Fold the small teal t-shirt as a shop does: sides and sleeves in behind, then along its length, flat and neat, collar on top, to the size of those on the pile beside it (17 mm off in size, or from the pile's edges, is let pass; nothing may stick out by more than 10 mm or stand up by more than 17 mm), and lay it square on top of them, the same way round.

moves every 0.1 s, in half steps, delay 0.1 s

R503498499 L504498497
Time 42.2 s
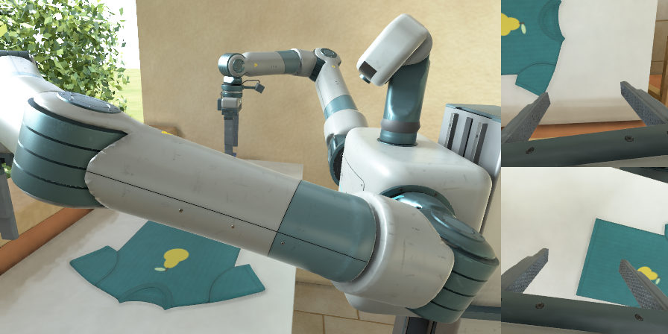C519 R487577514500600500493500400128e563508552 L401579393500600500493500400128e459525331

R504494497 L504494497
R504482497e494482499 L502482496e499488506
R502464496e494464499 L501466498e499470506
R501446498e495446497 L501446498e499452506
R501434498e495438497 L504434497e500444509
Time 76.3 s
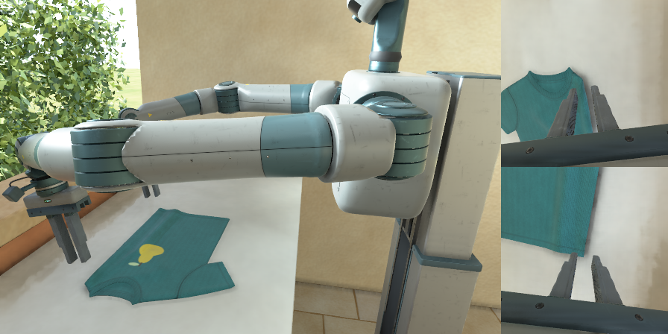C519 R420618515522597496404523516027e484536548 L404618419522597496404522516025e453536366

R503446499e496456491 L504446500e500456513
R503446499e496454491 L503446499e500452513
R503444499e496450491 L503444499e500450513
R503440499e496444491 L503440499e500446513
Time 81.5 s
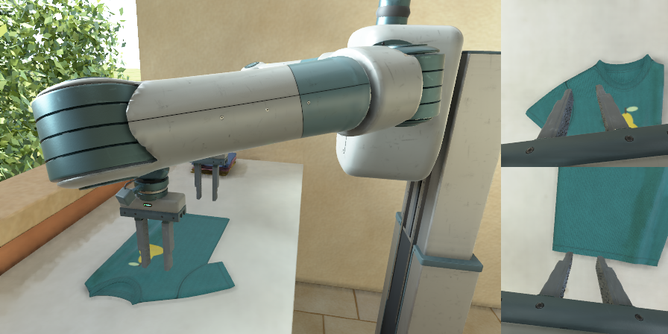C519 R467618507500600500401500517043e506522577 L451618411501600500401501516041e464522332

R500560500 L499558502
R500556500 L500556500
R500548500 L498550499e499526511
R500540500500500500500 L500540500
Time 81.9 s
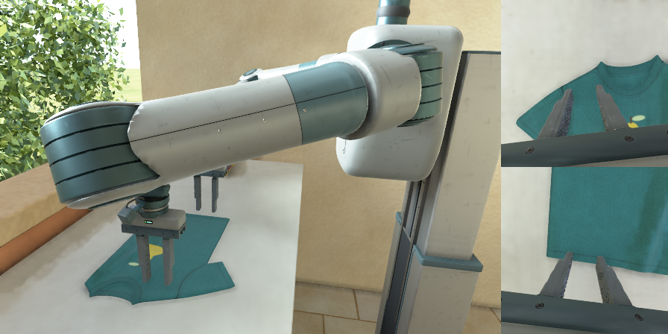C519 R467628506500600500401500517043e506529575 L451628412500600499401500516041e464528334

R501526498 L500526500
hold
hold
hold
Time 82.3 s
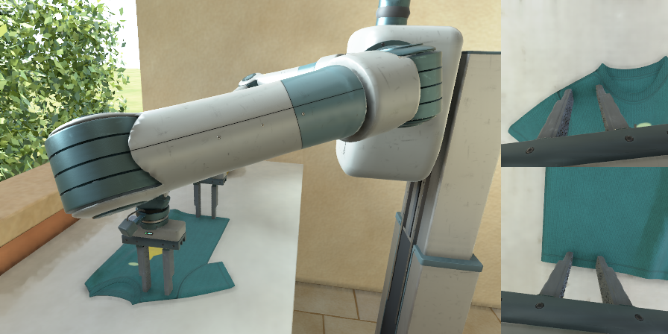C519 R466633506500600500401500517043e506532574 L451633412500600500401500516041e464531336

hold
hold
R502502501 L503502499
R502504501 L503504499
R502506501 L503506499
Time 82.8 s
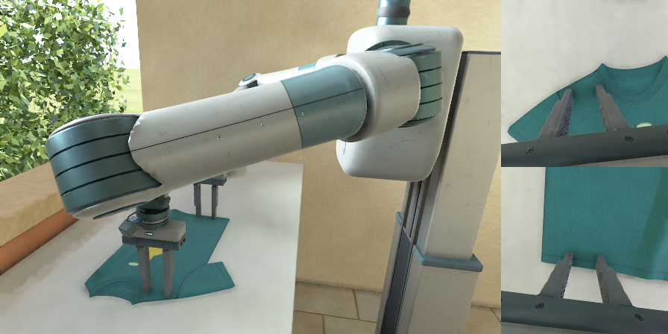C519 R466634506500600500401500517043e506532574 L451634412500600500401500516041e464531336

R503506499 L500506500
R503506499
R503506499 L501504498
L503506499
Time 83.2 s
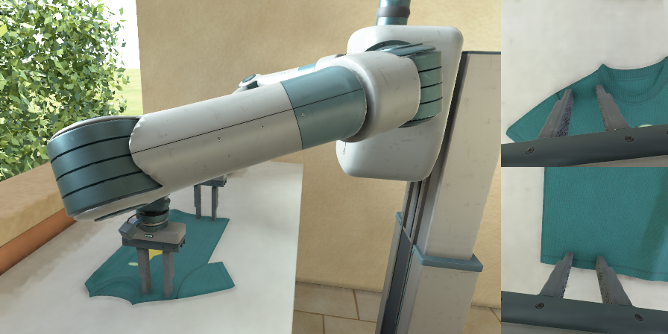C519 R466635506500600500401500517043e506533574 L451635412500600500401500516041e464532336

L503506499
L503508499
L503506499
hold
L503504499
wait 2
R498504499500500500493 L500504500500500500493
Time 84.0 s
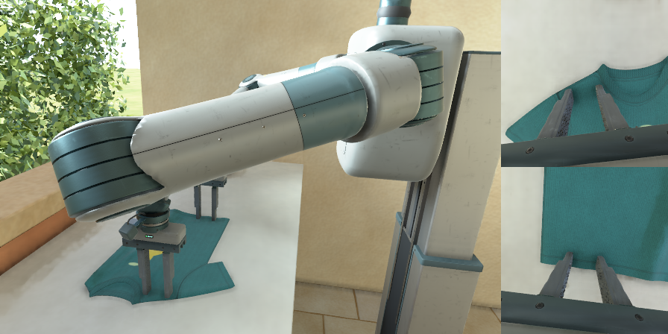C519 R466635506500600500401500517043e506533574 L451635412500600500401500516041e464532336

R493504501 L493504501
R487504502500500500493 L488504501500500500493
R485504503 L486504502
R485504503500500500493 L486504502500500500493
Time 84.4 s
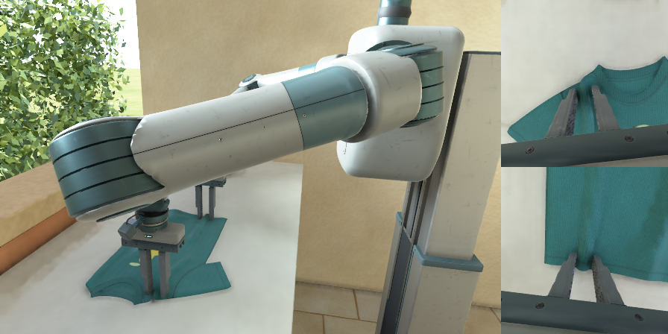C519 R466635506500600500401500517029e505533574 L450635412500600500401500516027e464532336

R485504503 L486504502
R487502502500500500493 L486504502500500500493
R487504502 L488504501
R489504503502500501494 L491504500499500502495
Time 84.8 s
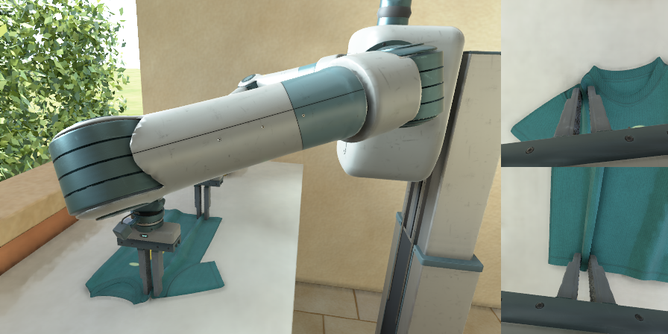C519 R463635507500600500401500517015e504533573 L447635412500600500401500516013e463532337

L494504499
R496504503500500500497 L496504498499500502497
R499504502 L498504499
R502504501500500500497 L501504498500500500500
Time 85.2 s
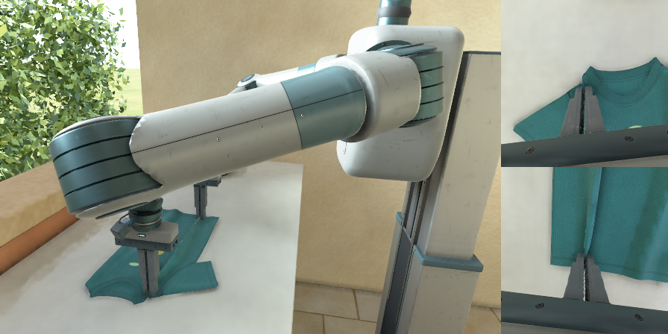C519 R462635507500600500401500516004e504533572 L446635413500600500401500516004e463532338

R502504501
L501504498500500500497
R502504501500500500504
hold
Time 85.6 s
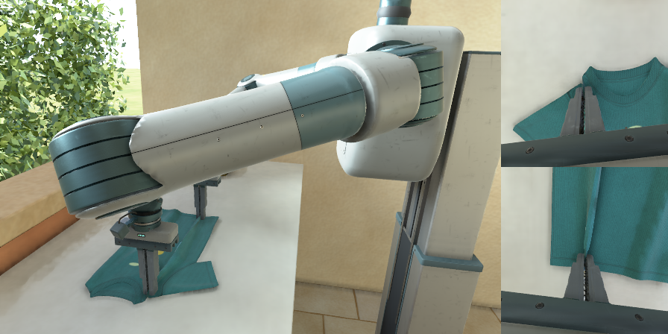C519 R462635507500600500401500516004e504533572 L446635413500600500401500516003e463532337

L501504498500500500504
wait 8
R501494503 L499494497
R501484503499502502500 L499482497
R499474502 L497472496
R499466502 L499464497
R497462501 L498462499
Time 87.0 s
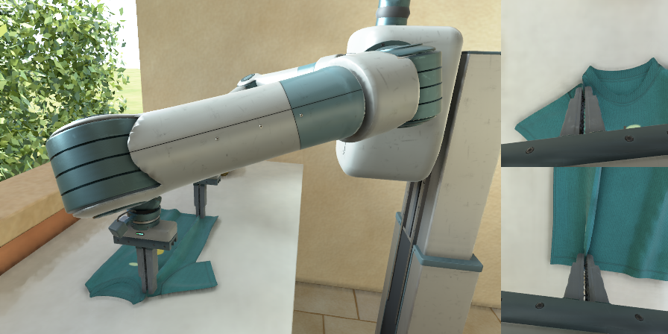C519 R461633507500600500401500517004e504532573 L446633412500600500401500516003e463531337

R496460500 L496460500
R493458501 L493460501
R492456503 L491456500
R492454503 L490454502
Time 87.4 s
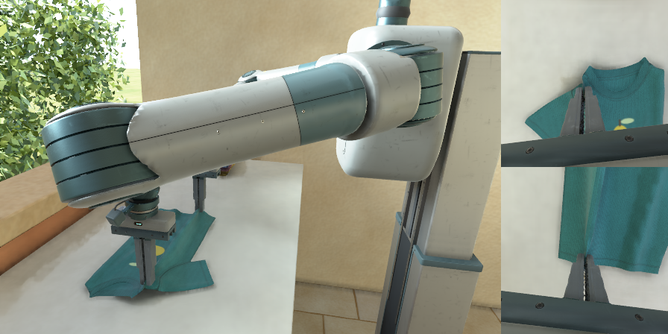C519 R461627507499600500401499517004e505529574 L445627412500600500401500516003e463528336

R489452503 L488452501
R485450503 L486450502
R482450504 L481450501e495466502
R478450504 L478450502
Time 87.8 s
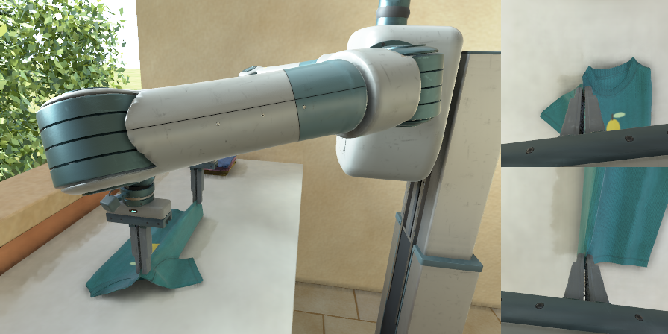C519 R459620508500600500401500517004e505525575 L443620413500600500401500516003e463523335

R476452503 L476452503
R475452505 L473452504
R470452505e489472492 L471452503
R468454506e486472488 L469454504
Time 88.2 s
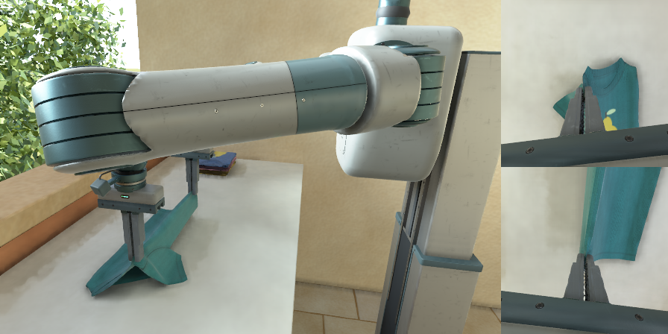C519 R455612509500600500401500517004e504521575 L439612413500600500401500516003e462518336

R465456507 L466456505
R463458506 L463458506
R461462507 L461460507
R459464506 L459464506
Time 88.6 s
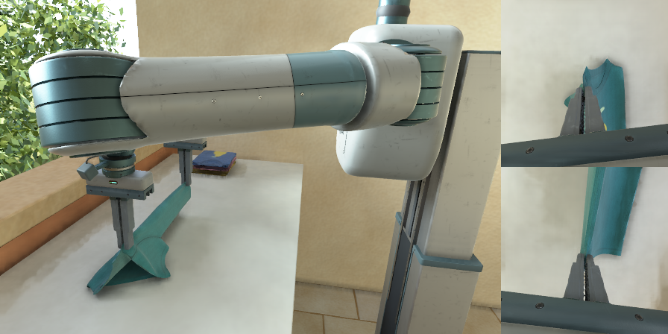C519 R449605510500600500401500517004e502516574 L433605414500600500401500516003e461514337

R458468507 L459468506
R458470507 L457470505
R459474506 L459474506
R459476506 L459476506
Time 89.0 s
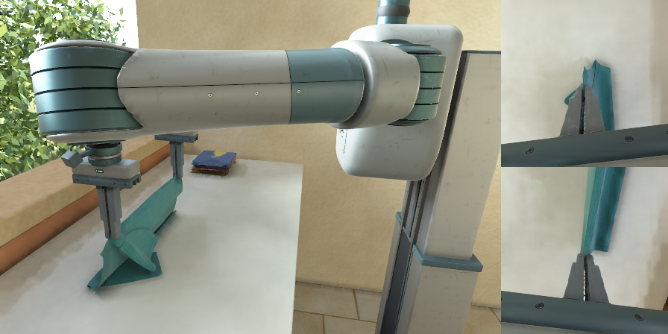C519 R442600511500600500401500517004e500514571 L426600415500600500401500516003e460512340

R458480507 L461480507
R460482508 L461484507
R462486507 L461486507
R466488505 L463488506499500502500
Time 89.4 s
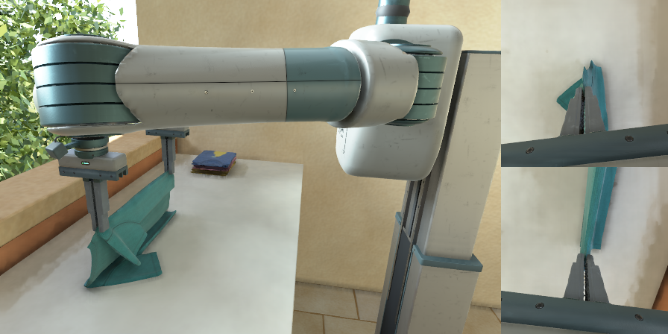C519 R435597512500600500401500517004e497512569 L419597416500600500401500516003e459511343

R468490506 L469490504
R470490505 L471492503
R475492505 L476492503
R483494502 L483494502e493496519
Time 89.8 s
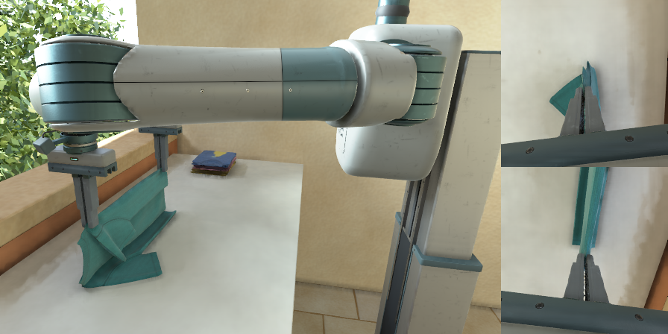C519 R429595513500600500401500517004e495512566 L413595417500600500401500517003e457511346

hold
hold
hold
hold
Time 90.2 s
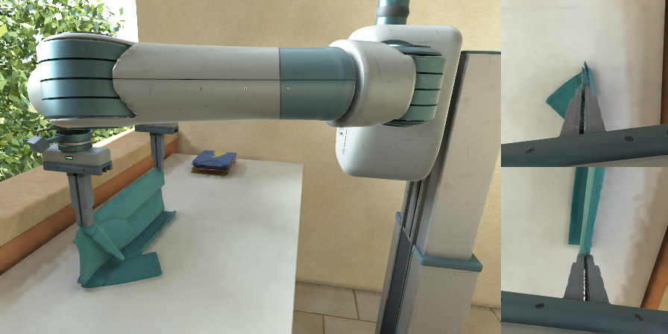C519 R427595514500600500401500517004e494512565 L411595418500600500401500517003e457510348

hold
hold
hold
hold
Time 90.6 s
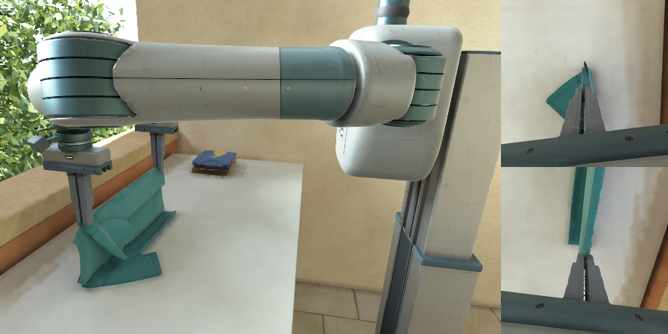C519 R427595514500600500401500517004e494512565 L411595418499600500401500516003e457510348

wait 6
R498498499 L497498501
R492498498502498501500 L493498501501500498500
R487498500 L486498502
R481498501 L483498502
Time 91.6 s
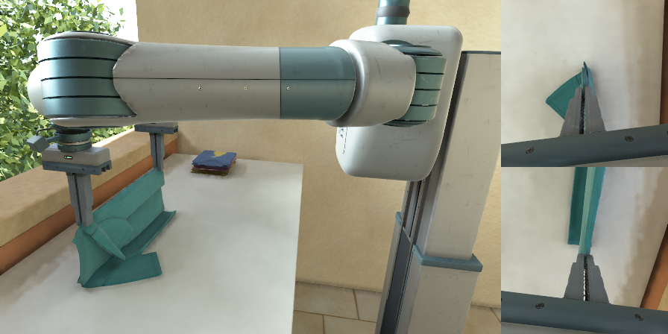C519 R426595514500600500401500517004e494512564 L410595418500600500401500516003e457510348

R478498502 L478498504
R476498503500500500500 L478498504
R475498505 L473500504
R472500506 L471500503
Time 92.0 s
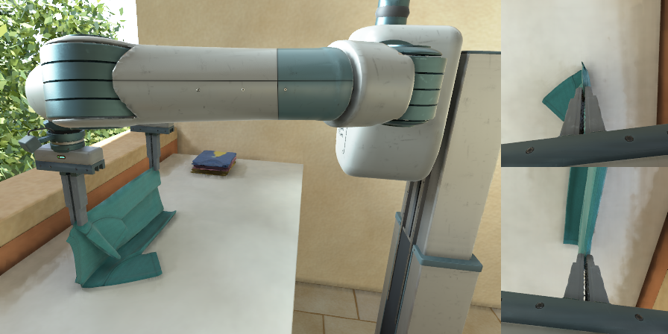C519 R422595514500600500401500516004e492513562 L407595418501600500401501517003e456511351

R472502506 L473504504
R478508504 L478508504
R489514503 L490516502
R503518499e492508489 L503518499
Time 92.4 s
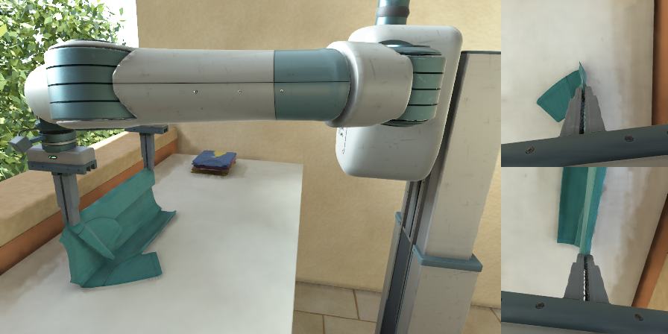C519 R418595515500600500401500516004e490513559 L402596419501600500401501516003e455512354

R518518496 L517518498
R530514495 L530514495
R537510494 L535510493
R539508495 L538506493
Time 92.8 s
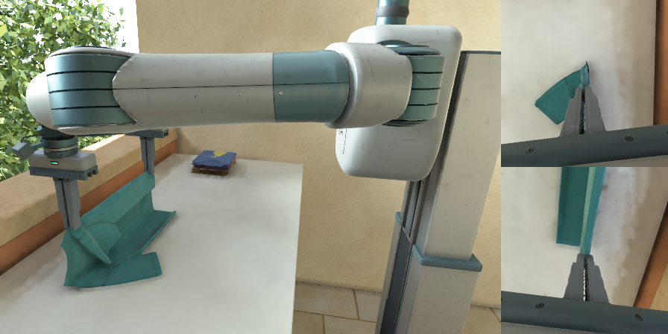C519 R419599514500600500401500516004e490514559 L403599419500600500401500517003e455514353

R537506494 L537506494e507500483
R535506493 L537506494e503498486
R534506495 L535508493
R534510495 L532508494
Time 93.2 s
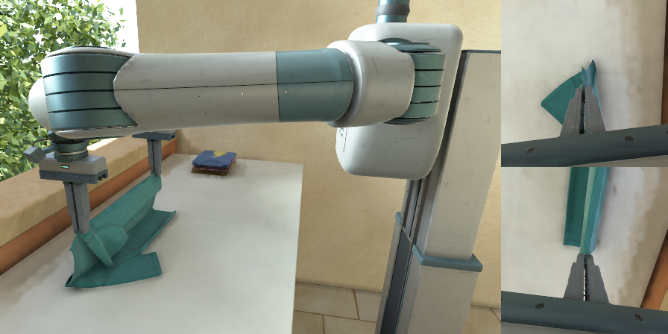C519 R424600513499600500401499516004e493514563 L409600418500600500401500517003e456513350

R531506496 L530506495
R530508495 L528506494
R527510496 L528508494
R524508497 L525508495
